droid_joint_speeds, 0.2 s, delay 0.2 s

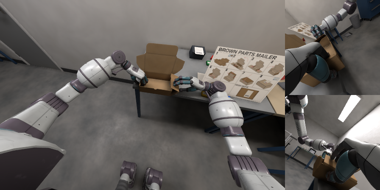R joints 48 29 -17 82 129 -81 -86, 658 -127 850, -4 86 -51, -2 51 86, 47, tips 21 25 153, 30 91 154, 6 92 155. L joints 60 42 -38 100 91 -74 -58, 648 138 805, 0 -16 -99, 1 99 -16, 3, tips 23 -47 152, 29 -71 154, 6 -71 152. Torso joints 440. Base. Camera 201 16 1381, 53 13 -84, 23 -97 0

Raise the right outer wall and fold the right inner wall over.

[0.21, 0.19, -0.33, 0.41, -0.60, 0.28, 0.54, 0.61, 0.000, 0.000, 0.000, 0.000, 0.000, 0.000, 0.000, 0.000, 0.000, 0.00, 0.00, 0.00, -0.01, 0.00, 0.00, 0.00, 1.00, 0.000, 0.000, 0.000, 0.000, 0.000, 0.000, 0.000, 0.000, 0.000, 0.000, 0.000, 0.000, 0.00]
